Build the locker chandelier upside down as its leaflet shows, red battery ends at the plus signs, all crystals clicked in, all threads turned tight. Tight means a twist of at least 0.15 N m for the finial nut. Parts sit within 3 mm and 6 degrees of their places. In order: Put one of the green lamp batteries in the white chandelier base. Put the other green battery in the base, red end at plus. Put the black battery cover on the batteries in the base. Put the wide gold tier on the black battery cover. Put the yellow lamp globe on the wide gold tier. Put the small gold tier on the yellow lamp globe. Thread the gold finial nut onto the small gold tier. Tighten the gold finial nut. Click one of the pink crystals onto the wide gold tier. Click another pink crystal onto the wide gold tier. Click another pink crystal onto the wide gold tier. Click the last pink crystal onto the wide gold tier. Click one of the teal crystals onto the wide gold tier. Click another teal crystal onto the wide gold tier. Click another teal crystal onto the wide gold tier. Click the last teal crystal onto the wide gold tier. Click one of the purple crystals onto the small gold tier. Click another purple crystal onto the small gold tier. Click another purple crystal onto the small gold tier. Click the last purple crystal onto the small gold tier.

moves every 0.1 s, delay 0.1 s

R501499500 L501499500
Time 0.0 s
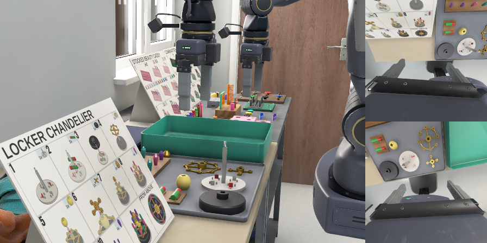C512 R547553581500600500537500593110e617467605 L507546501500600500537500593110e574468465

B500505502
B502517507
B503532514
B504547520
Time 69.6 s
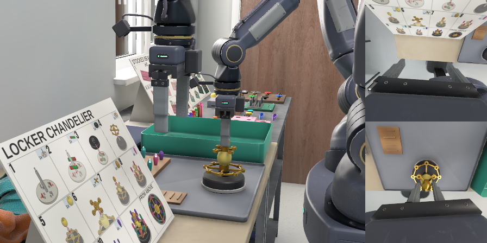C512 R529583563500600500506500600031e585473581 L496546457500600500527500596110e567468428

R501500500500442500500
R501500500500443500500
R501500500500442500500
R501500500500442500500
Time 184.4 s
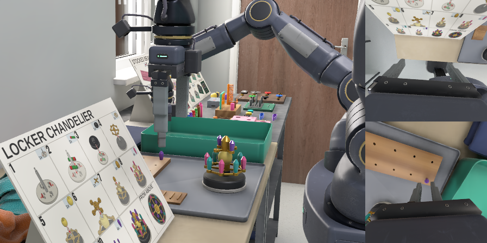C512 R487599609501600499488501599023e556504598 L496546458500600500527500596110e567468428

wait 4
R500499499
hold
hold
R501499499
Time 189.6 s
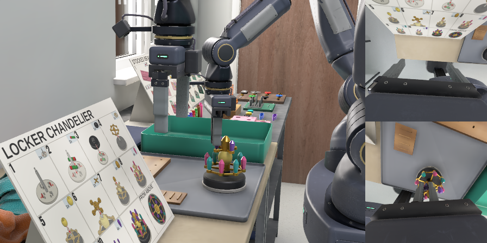C512 R523583560500600499488501599012e580475583 L496546457500600500527500596110e567468428

R503498500
R502502500
hold
hold
R501499500
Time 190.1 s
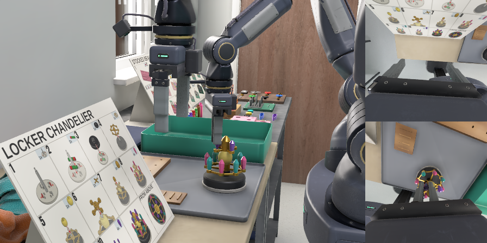C512 R523582560500600500488500599012e581475583 L496546457500600500527500596110e567468428

R501495500
R500494500
R500495499
hold
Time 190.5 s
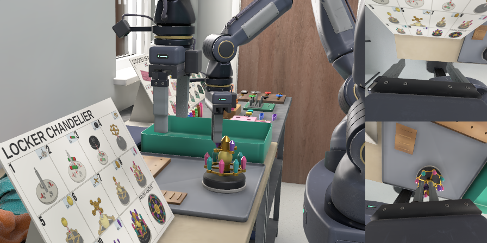C512 R523580560500600500488501599012e582474583 L496546457500600500527500596110e567468428

hold
hold
R501502500
R501504500
R501506500
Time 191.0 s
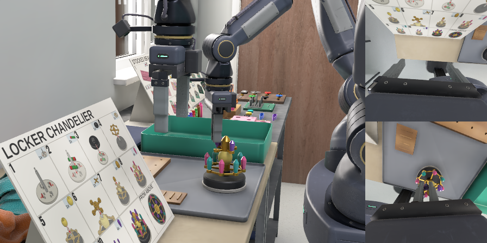C512 R523581560500600499488501599012e582474582 L496546457500600500527500596110e567468428

R501506500
hold
R501502500
hold
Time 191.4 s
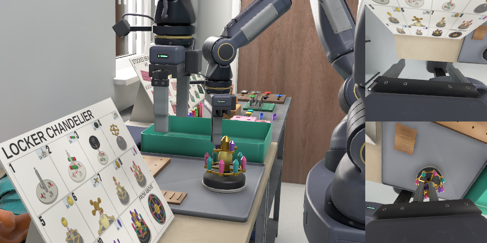C512 R523582560500600500488500599012e581475582 L496546457500600500527500596110e567468428

hold
hold
R501502500
R501504500
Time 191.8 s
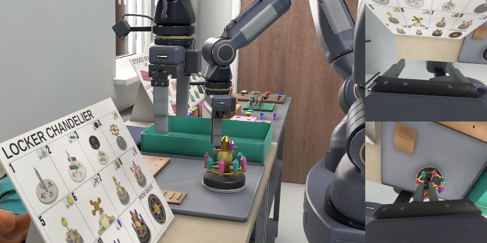C512 R523583560500600499488501599012e580475583 L496546457500600500527500596110e567468428

R501505500
R501506500
hold
hold
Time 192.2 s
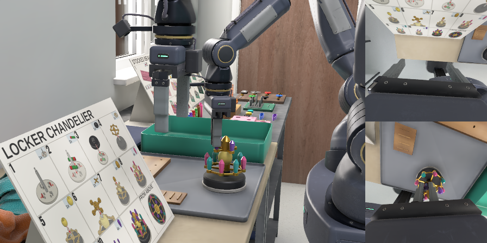C512 R523583560500600500488500599012e580475583 L497546457500600500527500596110e567468428

R502502500
R502500500
R502497500
R502495500
